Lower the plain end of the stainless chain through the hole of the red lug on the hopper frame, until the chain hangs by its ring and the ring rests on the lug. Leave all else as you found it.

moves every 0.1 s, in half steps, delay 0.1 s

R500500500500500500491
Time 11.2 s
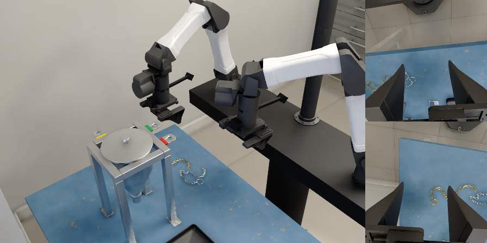C538 R481707525498600500560501420075 L546697475499600501559501420075

R505502495 L499494498499502504500
R511504489500498500500 L496484493496508509500
R523510477500496500500 L489464482493514519500
R535518462500492500500 L485440473489520528500
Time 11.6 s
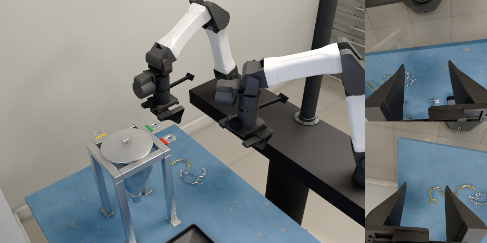C538 R483708523498600500561501421066 L545695474496600499556501417075

R549528443500490500500 L475416467487524537500
R560536430499488498500 L465402464486526541500
R566542422501488498500 L464398460486526539500
R565542418502488499500 L469398454485524537500
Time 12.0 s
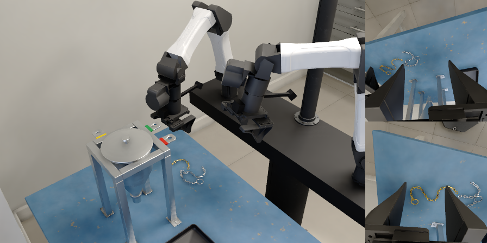C538 R495714509499600500568501427066 L540678467471596493539505408075

R559538412500488500500 L473396453485524537500
R549532406498488501500 L477394454485524537500
R537530407498488501500 L476396457485524537500
R530528411499488502500 L477402459483524538500
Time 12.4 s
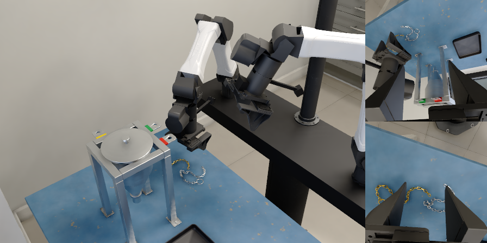C538 R504719495499600500573500432066 L536663460453588492524504403075

R524526421499488502500 L479416466485522535500
R520524426500486500500 L485436475489516530500
R510522437502486499500 L490456484493510520500
R502520446504486499500 L495472491
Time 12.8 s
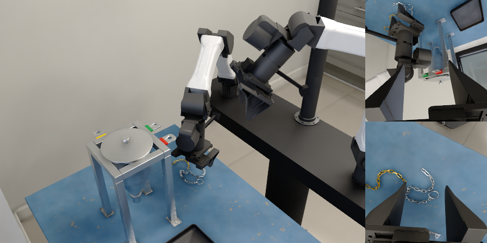C538 R507723479499600497579499439066 L533653455439578492512500401075

R497516457504486499500
R495514466502488499500
R496512478502490499500
R498510486504492499500
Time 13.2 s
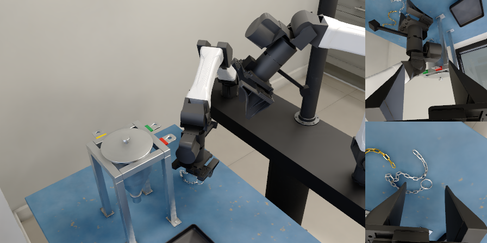C538 R505724472499600497583499444066 L533653455439578492512500401075

hold
R504506499504494499500
hold
hold
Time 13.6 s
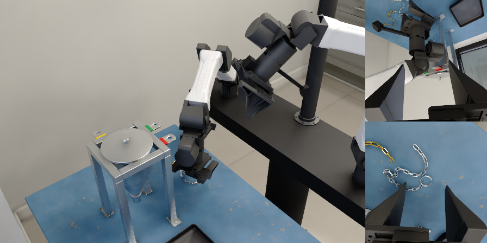C538 R504724472499600497584500445066 L533653455438578492512500401075

R504510501
R501518502501502498500
R495524503501506496500
R499534502501506496500
R497540503503506495500
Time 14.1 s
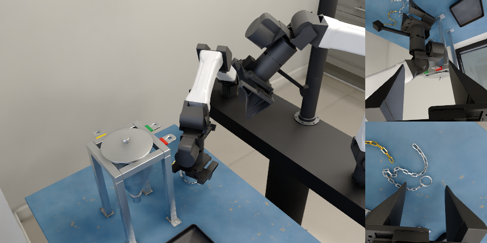C538 R504726471499600496583499444066 L533653455438578492512500401075

R497542503503506495500
R497542503
R499536502
R501530502
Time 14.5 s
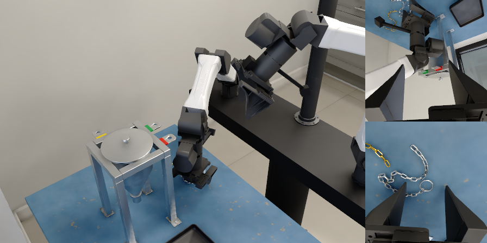C538 R503731471500600497582498443066 L533653455438578492512500401075

hold
hold
R502522501501504498496
hold
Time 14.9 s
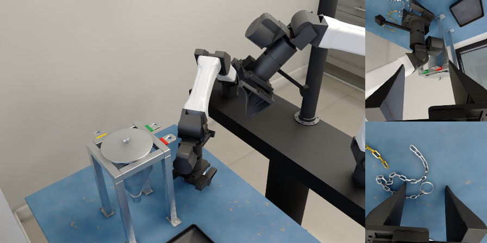C538 R503731471500600497582498443066 L533653455438578492512500401075

R501522502501504498496
R501522504501504498496
R501522504501502498496
R501522504501502498496
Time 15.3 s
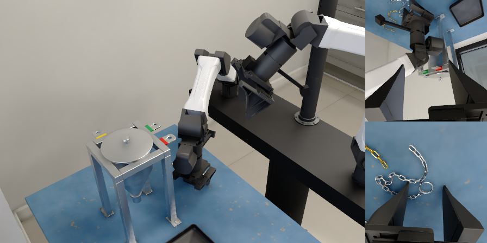C538 R504731471501600496581497442056 L533653455438578492512500401075

R499522504501502498496
R499522504504502499496
R499522504504502499496
R499522504501502498496
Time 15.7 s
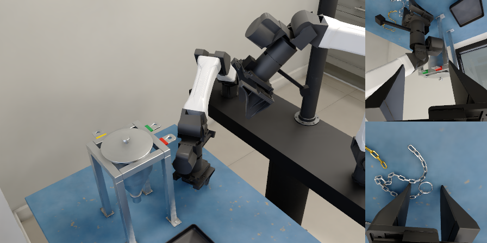C538 R504732471501600496581497442048 L533653455438578492512500401075

R499520504501502498496
R499522504504502499496
R501522504504502499496
R499522504501502498496
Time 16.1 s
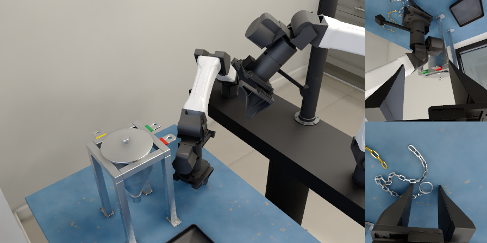C538 R504732471501600496582497442040 L533653455438578492512500401075

R499520504501502498496
R501522504504502499496
R501522504504502499496
R499522504501502498496
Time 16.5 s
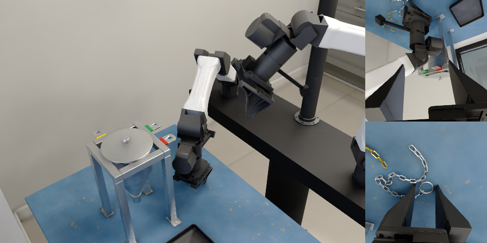C538 R503732471501600496581497442033 L533653455438578492512500401075

R501520504501502498496
R501522504504502499496
R501522504504502499496
R499522504501502498496
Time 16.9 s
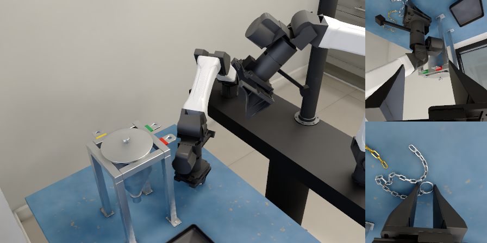C538 R503732471500600496581497442025 L533653455438578492512500401075

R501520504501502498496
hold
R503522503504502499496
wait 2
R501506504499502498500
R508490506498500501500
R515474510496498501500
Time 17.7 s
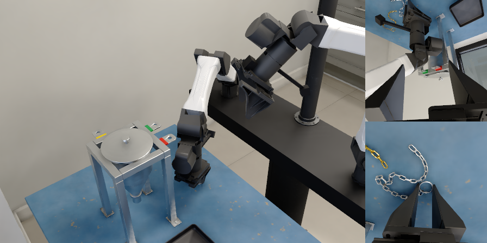C538 R504731471501600496582497442023 L533653455438578492512500401075

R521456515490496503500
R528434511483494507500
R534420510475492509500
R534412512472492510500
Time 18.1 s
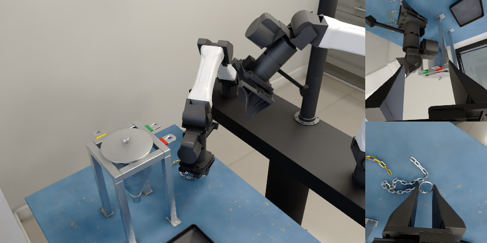C538 R509721475498599487584495446024 L533653455438578492512500401075

R534412518472492510500
R530406519471494508500
R523398517469494508500
R515392508467496509500
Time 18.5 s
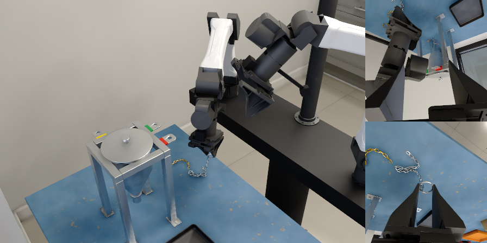C538 R514705478494596471586490450023 L533653455438578492512500401075

R509388502468498511500
R504390499468498511500
R502388499465500509500
R502386499465500509500
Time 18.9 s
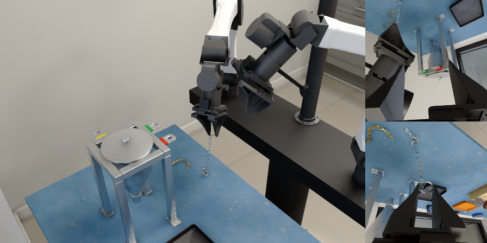C538 R515685479489587452587485453023 L533653455438578492512500401075

R501384498465498509500
R500380494466500511500
R500376492464500512500
R495374491463500510500
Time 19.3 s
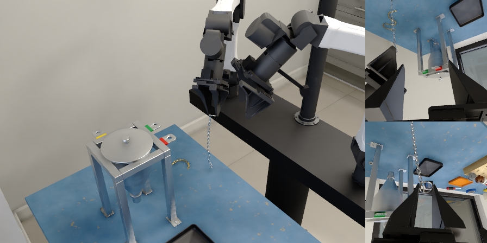C538 R514663478484573434588480457023 L533653455438578492512500401075

R491374488463500510500
R485372483464502512500
R478374479464504512500
R470374473464506512500
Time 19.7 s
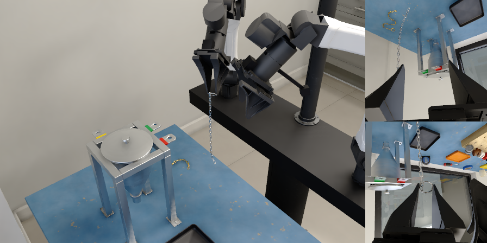C538 R512642474479557421588477460023 L533653455438578492512500401075

R462374465462506512500
R455378454464506514500
R451386447466508513500
R450394443466508513500
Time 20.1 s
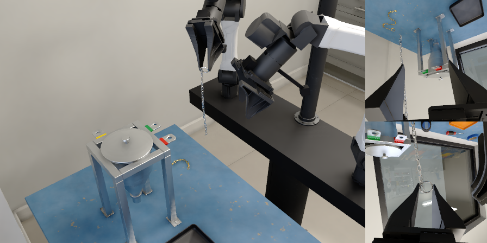C538 R505622468473539412589474461023 L533652455438578492512500401075

R448402444468508513500
R446410444469508515500
R446420446469508515500
R447432448473506514500
